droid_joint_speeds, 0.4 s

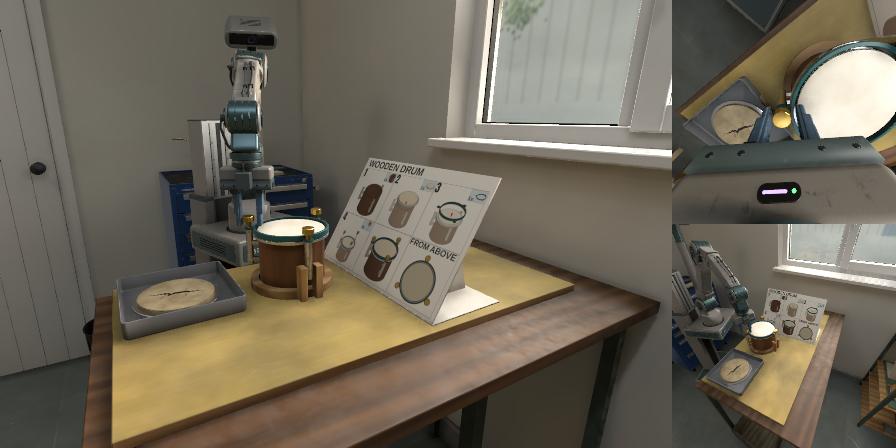R joints 23 19 -16 99 6 62 7, 453 -284 1026, 0 0 -100, 75 67 0, 34. Torso joints 482. Base. Camera 1157 -791 1252, -63 72 -27, 75 66 0

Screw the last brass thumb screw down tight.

[0.32, -0.03, 0.37, 0.02, -0.15, -0.02, -2.13, 0.69, 0.000, 0.001, 0.000, 0.010]
